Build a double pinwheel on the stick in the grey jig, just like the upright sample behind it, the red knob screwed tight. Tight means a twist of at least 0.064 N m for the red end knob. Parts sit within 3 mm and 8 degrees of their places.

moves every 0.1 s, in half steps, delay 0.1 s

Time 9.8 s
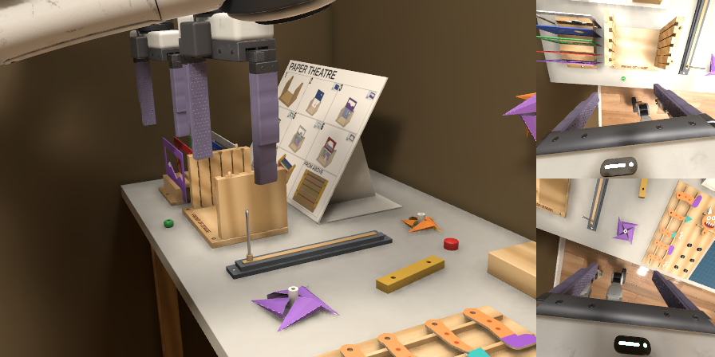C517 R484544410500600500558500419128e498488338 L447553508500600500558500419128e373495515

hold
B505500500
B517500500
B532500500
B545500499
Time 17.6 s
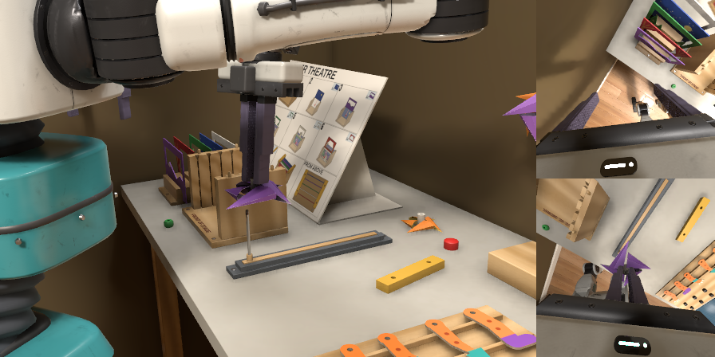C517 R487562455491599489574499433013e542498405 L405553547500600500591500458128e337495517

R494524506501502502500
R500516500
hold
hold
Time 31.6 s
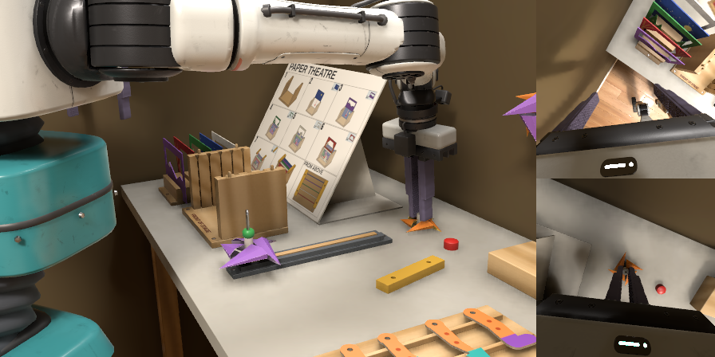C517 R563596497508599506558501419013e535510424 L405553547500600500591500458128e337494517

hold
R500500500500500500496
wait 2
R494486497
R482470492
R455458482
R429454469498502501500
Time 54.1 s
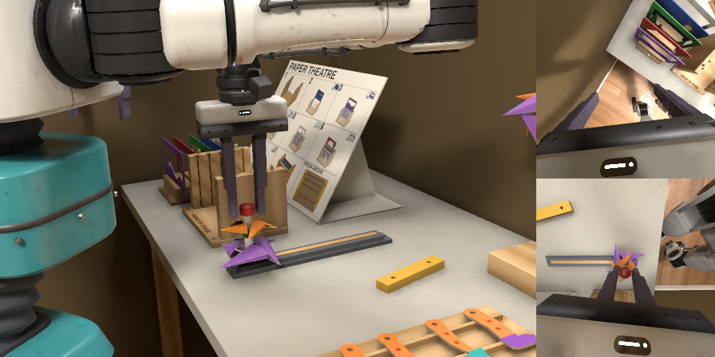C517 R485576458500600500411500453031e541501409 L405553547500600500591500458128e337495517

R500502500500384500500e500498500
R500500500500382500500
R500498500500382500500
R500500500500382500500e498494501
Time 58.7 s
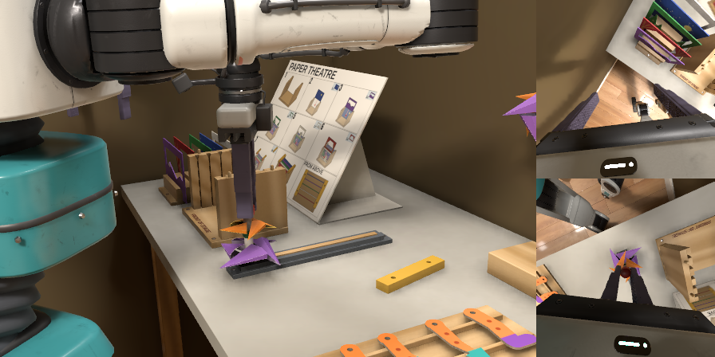C517 R485576458500600500518500598023e541503409 L405553547500600500591500458128e337495517

hold
R500500500500500500500
hold
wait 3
R500500500500450500500
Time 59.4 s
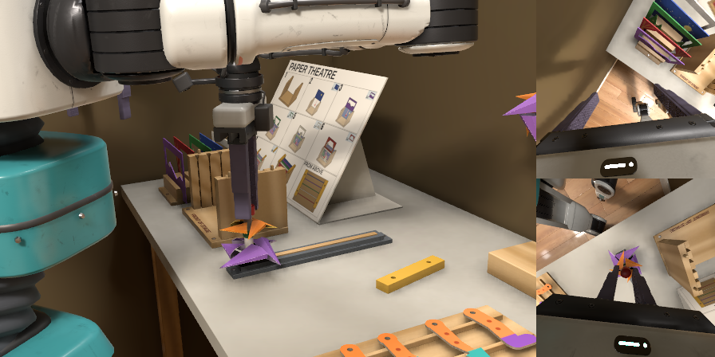C517 R485576458500600500523500597030e541502409 L405553547500600500591500458128e337495517

R500500500500400500500
R500500500500384500500
R500500500500382500500e501496502
R500500500500382500500
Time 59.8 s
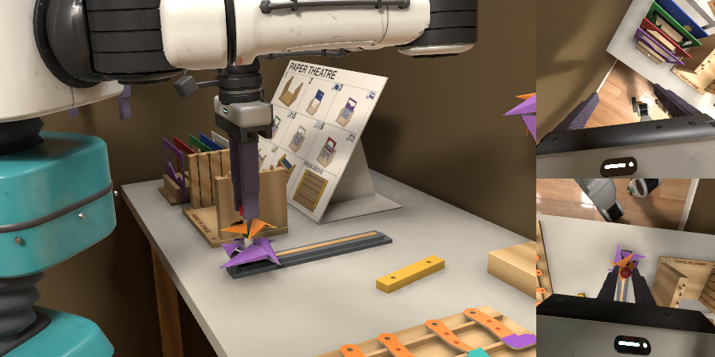C517 R485576458500600500444500583030e541502409 L405553547500600500591500458128e337495517

R500500500500384500500
R500500500500384500500e501496502
R500500500500382500500
R500500500501382502500
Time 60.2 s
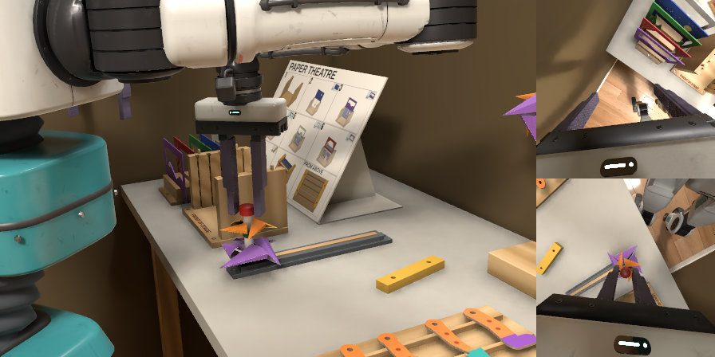C517 R485576458500600500402500519030e541502409 L405553547500600500591500458128e337495517

R500500500501382502500e501496497 Le500502500
R500500500500382500500
R500500500500382500500
R500500500500384500500
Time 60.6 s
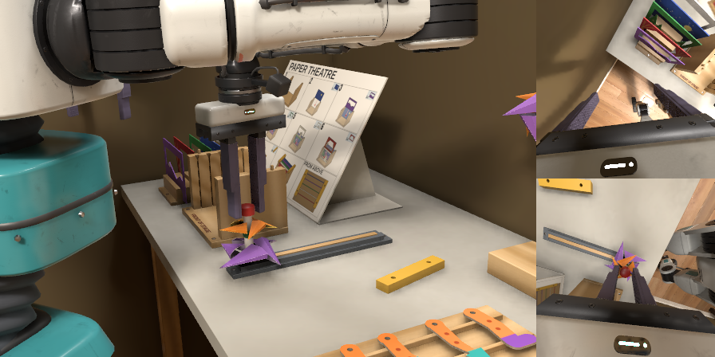C517 R485576458500600500424500435030e541501409 L405553547500600500591500458128e337495517

R500500500500384500500e498494501
R500500500500382500500
R500500500500382500500
R500500500500384500500e500496500
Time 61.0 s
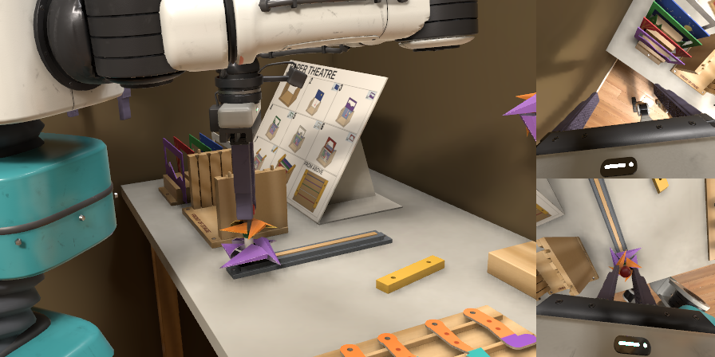C517 R485576458500600500503500400030e541501409 L405553547500600500591500458128e337495517

R500500500500384500500
R500500500500382500500
R500500500500382500500e500496500
R500500500500382500500
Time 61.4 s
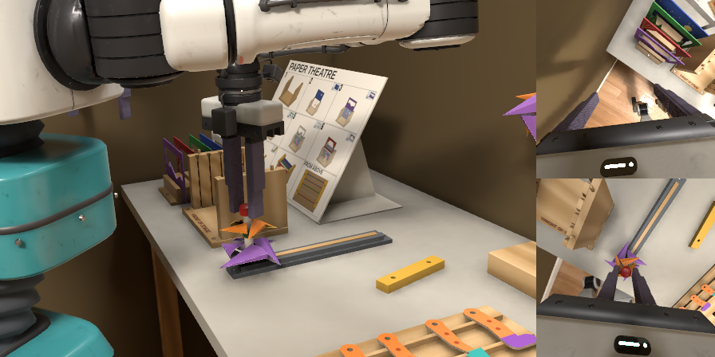C517 R485576458500600500580500440030e541501409 L405553547500600500591500458128e337495517

R500500500500382500500
R500500500500384500500e500496500
R501500502500392500489
R500500500500432500500
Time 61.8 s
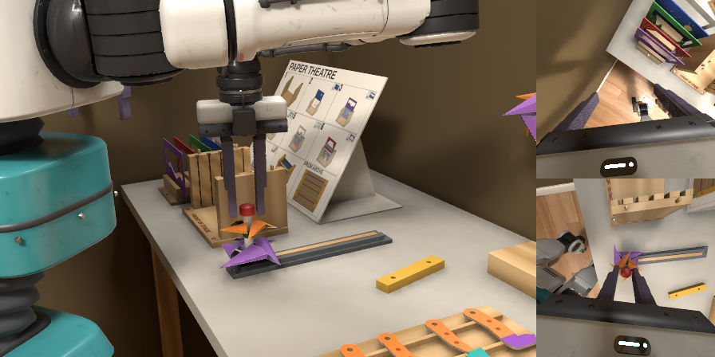C517 R485576458499600500594501533030e541500409 L405553547500600500591500458128e337495517

R500500500500476500500
hold
R500500500
hold
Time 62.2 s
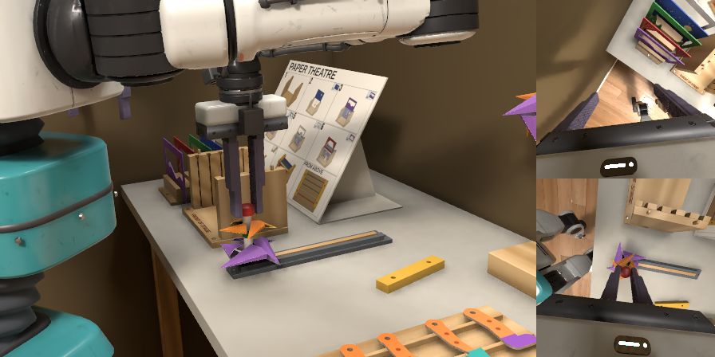C517 R485576458499600500590501543023e541500409 L405553547500600500591500458128e337495517

R500500500500500500496
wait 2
R500500500500550500500
R500500500499600498500
R500500500499616498500e501496502
R500500500500618500500
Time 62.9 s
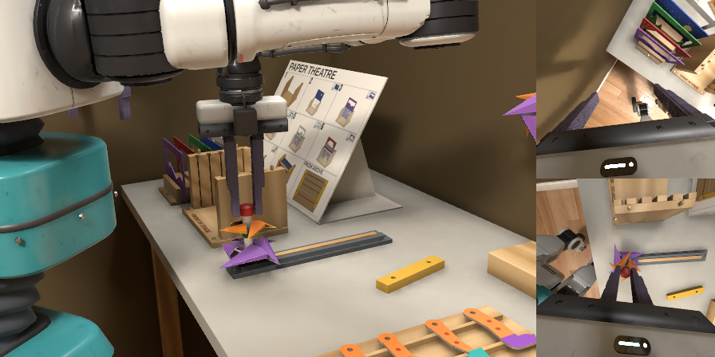C517 R485576458500600500600500507023e541501409 L405553547500600500591500458128e337495517

R500500500500618500500
R500500500500618500500
R500500500500618500500e498498501
R500500500500616500500
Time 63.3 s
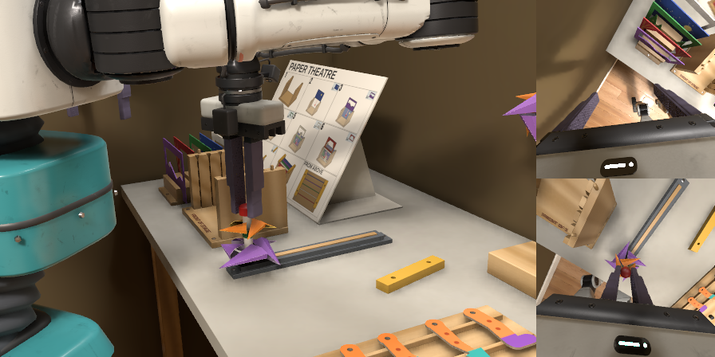C517 R485576458500600500568500427023e541501409 L405553547500600500591500458128e337495517

R500500500500616500500
R500500500500618500500
R500500500500618500500e500502500
R500500500500618500500
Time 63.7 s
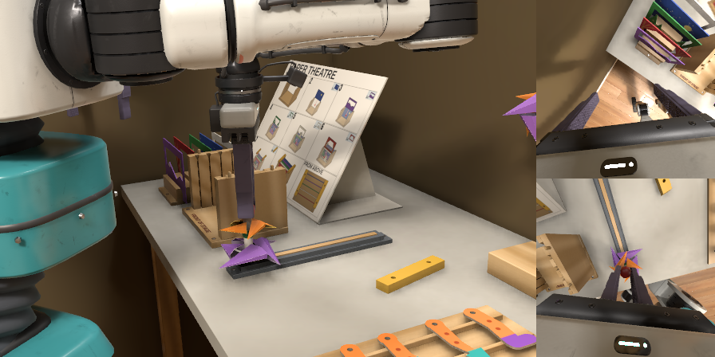C517 R485576458500600500485500401023e541501409 L405553547500600500591500458128e337495517

R500500500500618500500
R499500498500618500500e501500497
R500500500500616500500
R500500500501616502500
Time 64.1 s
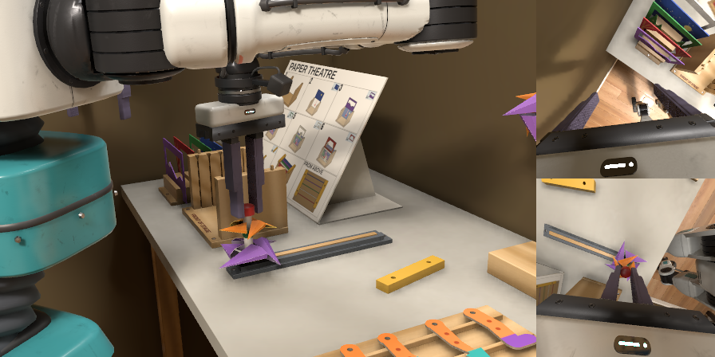C517 R485576458500600500408501460023e541502409 L405553547500600500591500458128e337495517

R500502500501618502500e499502498
R500502500500618500500
R500500500500618500500
R500500500500618500500e501502502
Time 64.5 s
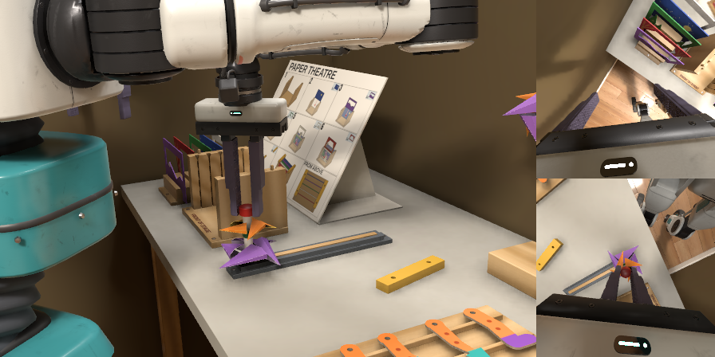C517 R485576458500600500412500547023e541503409 L405553547500600500591500458128e337495517

R500500500500616500500
R500500500500608500510
R500500500500568500507
R500500500500524500500e501494502
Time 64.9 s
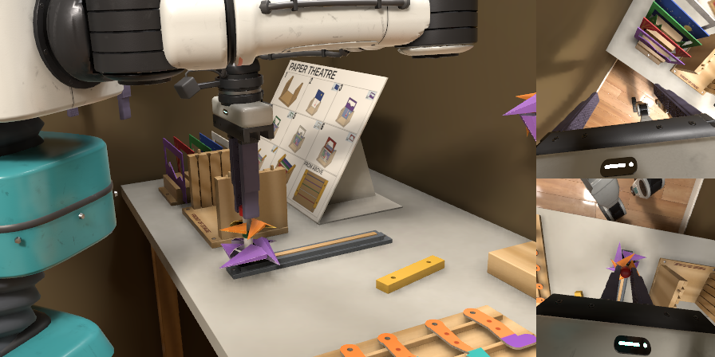C517 R485576458500600500468500595023e541503409 L405553547500600500591500458128e337495517

hold
hold
hold
hold
hold
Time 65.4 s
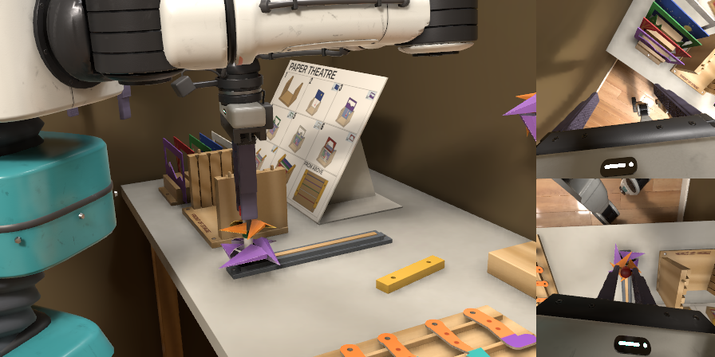C517 R485576458500600500478500598030e541502409 L405553547500600500591500458128e337495517

R500500500500450500500
R500500500500400500500
R500500500500384500500
R500500500500384500500e501496502
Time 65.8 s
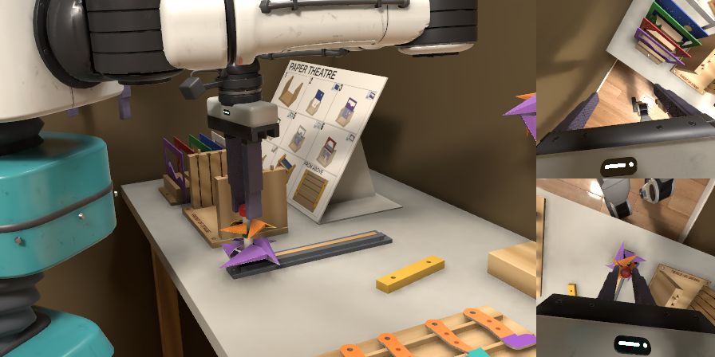C517 R485576458500600500427500568030e541503409 L405553547500600500591500458128e337495517

R500500500500382500500
R500500500500382500500
R500500500500382500500e500494500 Le500500500
R500500500500382500500
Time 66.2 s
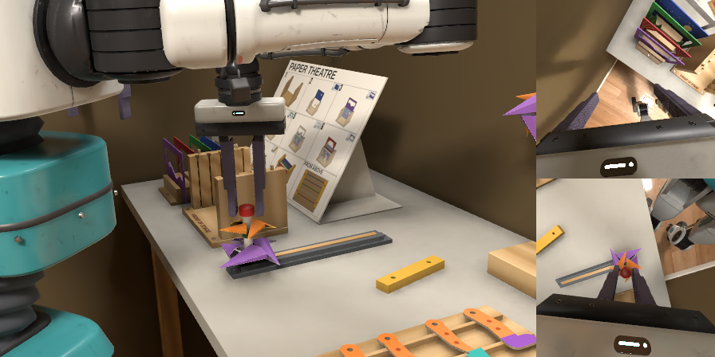C517 R485576458500600500401500485030e541502409 L405553547500600500591500458128e337495517

R500500500500384500500
R500500500500384500500
R500500500500382500500e501494497
R500500500498382501500
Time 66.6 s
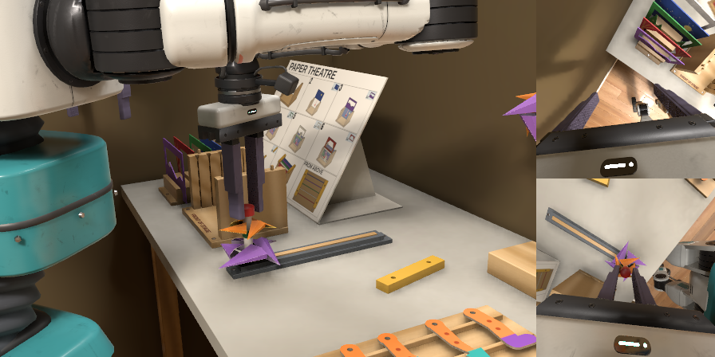C517 R485576458500600500450501414030e541501409 L405553547500600500591500458128e337495517

R500500500498382501500
R500500500500384500500e500494500
R500500500500384500500
R500500500500382500500
